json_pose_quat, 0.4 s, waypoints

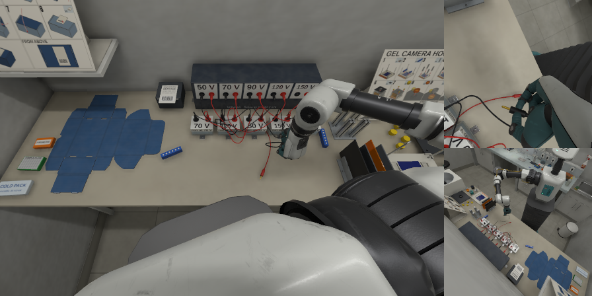R 290 -332 164, 59 11 -80, -80 -2 -60, 0, tips 18 35 106, 19 55 108, 7 46 60, -10 44 54, -22 43 49. Base. Head -20 60. Camera 54 -28 713, 46 -17 -87, -34 -94 0
{"arm": {"position": [0.290, -0.332, 0.164], "rotation": [0.256, -0.688, 0.652, -0.190], "gripper": 0.000, "thumb": [0.018, 0.035, 0.106], "index": [0.019, 0.055, 0.108], "middle": [0.007, 0.046, 0.060], "ring": [-0.010, 0.044, 0.054], "little": [-0.022, 0.043, 0.049]}, "base": [0.000, 0.000, 0.000], "head": [-0.350, 1.051]}

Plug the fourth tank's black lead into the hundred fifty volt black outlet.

{"arm": {"position": [0.363, -0.393, 0.182], "rotation": [0.260, -0.878, 0.331, -0.229], "thumb": [0.019, 0.052, 0.095], "index": [0.023, 0.037, 0.095], "middle": [0.007, 0.046, 0.062], "ring": [-0.010, 0.044, 0.055], "little": [-0.022, 0.042, 0.051]}}
